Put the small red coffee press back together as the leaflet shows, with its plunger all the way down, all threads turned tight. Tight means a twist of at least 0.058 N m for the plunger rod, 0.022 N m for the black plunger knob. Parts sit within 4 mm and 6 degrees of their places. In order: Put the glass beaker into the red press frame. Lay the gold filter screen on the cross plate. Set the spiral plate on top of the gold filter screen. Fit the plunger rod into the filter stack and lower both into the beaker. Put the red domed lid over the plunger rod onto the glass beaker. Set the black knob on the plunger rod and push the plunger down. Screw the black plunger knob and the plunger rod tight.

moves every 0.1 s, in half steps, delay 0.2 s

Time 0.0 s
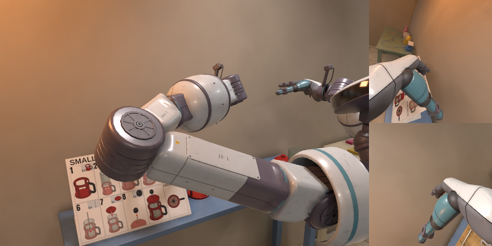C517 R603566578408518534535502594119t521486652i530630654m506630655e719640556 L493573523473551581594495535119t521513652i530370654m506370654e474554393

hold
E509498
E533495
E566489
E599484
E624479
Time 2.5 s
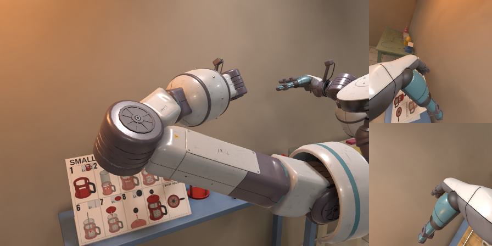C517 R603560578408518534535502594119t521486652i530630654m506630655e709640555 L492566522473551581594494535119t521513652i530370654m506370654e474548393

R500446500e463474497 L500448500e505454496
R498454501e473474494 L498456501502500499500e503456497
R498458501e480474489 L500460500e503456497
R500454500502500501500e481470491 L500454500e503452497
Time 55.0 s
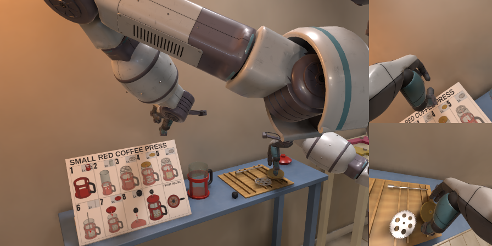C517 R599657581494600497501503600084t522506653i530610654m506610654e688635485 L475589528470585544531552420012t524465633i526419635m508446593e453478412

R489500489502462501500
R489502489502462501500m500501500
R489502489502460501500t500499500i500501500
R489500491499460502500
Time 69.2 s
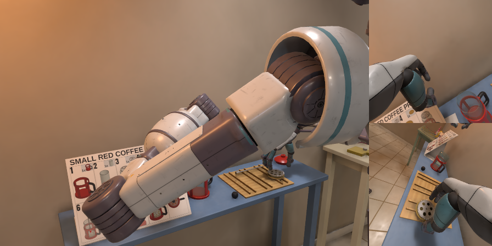C517 R610657586501600507402502482081t522507653i530608654m506609655e714606510 L502606546480592535536540416012t524465633i526419635m508446593e465604413

R562504533522524499500i500502500e555488467 L577550554491498490500
R558512531522524499500t500501500i500499500m500499500 L578552557493498491500
R554512532520522498500t500501500 L578550557493500491500e562538570
R544514523516518498500 L578552557491500490500e561532567
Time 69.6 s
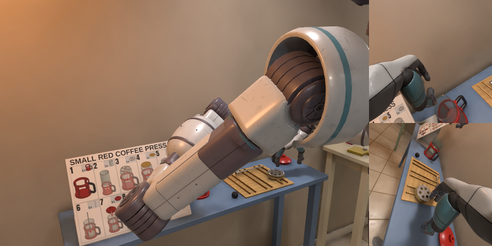C517 R624657594505597523400505501086t521505653i530611654m506611655e725603503 L519617558487595528540531414012t524465633i526419635m508446593e479616430

R532508518513512499500m500499500 L576548556493500491500
R518504510509506499500 L578548557493500491500
R507504503 L578552557491500490500
L578552557491500490500e567520557
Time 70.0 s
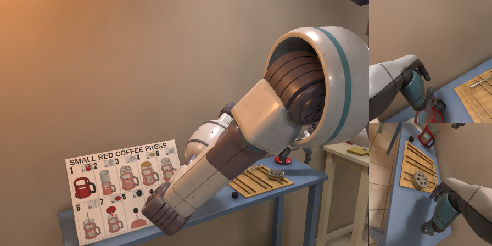C517 R632659599509594532401505513084t521506653i530610654m506610655e730604499 L536628570493597523542524412012t524465633i526419635m508446593e493622444

L576550556494500489500e564514553
L577550554494500489500e566512550
L578548557493500491500e569510551
L578550557493500491500e572506550
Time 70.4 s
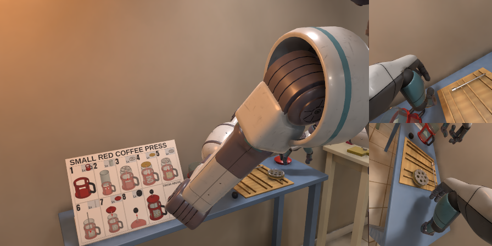C517 R633659599509594533401505513084t521506653i530610654m506610655e730604499 L553639581501599516544514411012t524465633i526419635m508446593e508626456

L578552557493498491500e571504548
L574548555494498489500e569498547
L571548552493500491500e566496543
L559540545497500492500e556494537
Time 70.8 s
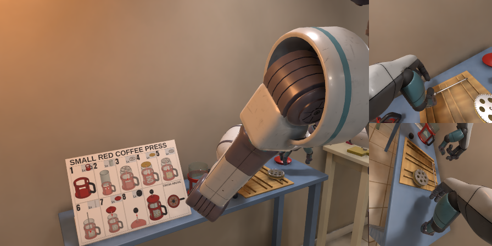C517 R633659599509594533401505513084t521506653i530610654m506610655e730604499 L570650593508599510545506411012t524465633i526419635m508446593e524626467

L545530532498500495500
L524518519500500496500
L508506508
hold
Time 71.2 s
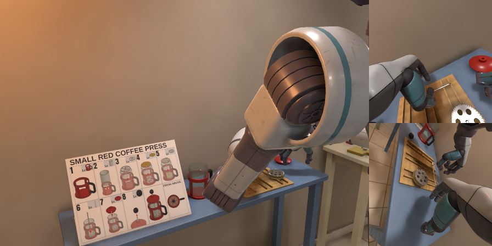C517 R633660599509594533401505513084t521506653i530610654m506610655e730604499 L582657602513599506545500411012t524465633i526419635m508446593e533625474

hold
hold
hold
Rt500498500i501503501m500501500
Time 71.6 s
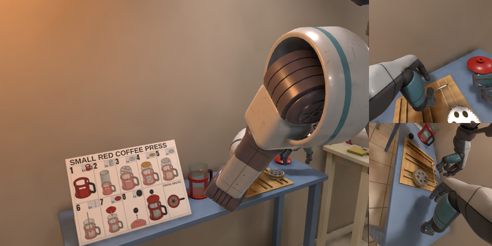C517 R633659599509594533401505513084t521506653i530610654m506610655e730604499 L582658602514599507545500411012t524465633i526419635m508446593e533625474

Rt500492500i502510501m500506500
Rt501490501i503512501m502513501
Rt501488500i503516498m503517500
Ri502510498m503514499
Rt500491498
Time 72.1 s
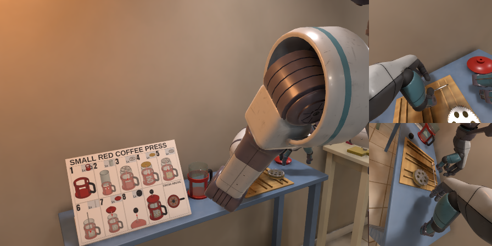C517 R633659599509594533401505513103t522497654i532621656m507619656e730604499 L582658602514599507545500411012t524465633i526419635m508446593e533625473

Rt499494498
Rm500501500
hold
Rt500499500
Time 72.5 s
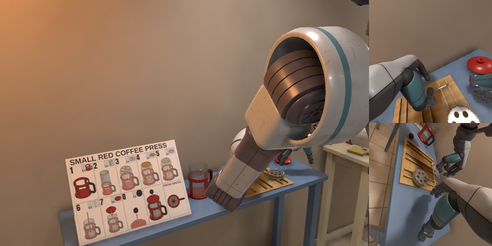C517 R633659599509594533401505513119t522487652i534629654m509630654e730604499 L582658602514599507545500411012t524465633i526419635m508446593e533625473

hold
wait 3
L517504486
L535508469
L556512450
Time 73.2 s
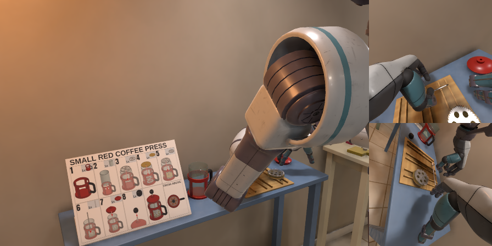C517 R633659599509594533401505513119t521486652i534629654m509630654e730604499 L583658601514599507545500411012t524465633i526419635m508446593e533625473

L570514438
L576516434e528526471
L569520440e524522473
R500500500 L546526459
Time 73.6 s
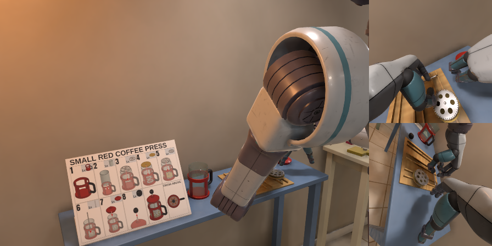C517 R633659599509594533401505513119t521486652i534629654m509630654e730604499 L597661589514599507545501411012t524465633i526419635m508446593e538631466

L524530480
L507522494
L501508498
hold
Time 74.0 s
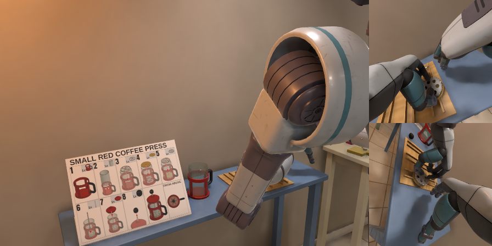C517 R633659599509594533401505513119t521486652i534629654m509630654e730604499 L604666583514599507545500411012t524465633i526419635m508446593e541634463

hold
hold
L500504500
L499506502
L500508500
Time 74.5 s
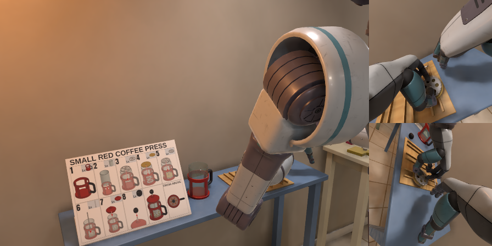C517 R633659599509594533401505513119t521486652i534629654m509630654e730604499 L604666583514599507545500411012t524465633i526419635m508446593e541634463

L500506500
L500508500
L500508500
L500508500
